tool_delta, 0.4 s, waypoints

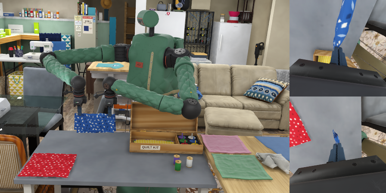R -380 626 1725, -1 99 17, -3 -17 98, 2. L -192 624 1729, -1 99 17, -3 -17 98, 2. Base. Camera 836, 1 28 96, 100 -5 0

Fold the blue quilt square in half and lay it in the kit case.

R428498499493500500501 L428499500493499500499 B500500500
